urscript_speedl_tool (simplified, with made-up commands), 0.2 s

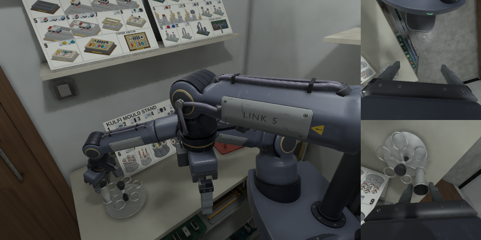R -356 577 510, -24 97 10, -39 0 -92, 43. L 16 351 295, 0 100 0, 11 0 -99, 110. Base. Camera 727, -4 51 86, 100 9 0

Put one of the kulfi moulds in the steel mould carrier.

right: speedl(in_tool([0.029, -0.003, 0.123, 0.00, 0.00, 0.00]), a=5)
right: rq_move(178)
left: speedl(in_tool([-0.002, 0.001, 0.000, 0.00, 0.00, 0.00]), a=5)
left: rq_move(0)
set_base([0.000, 0.000, 0.00])
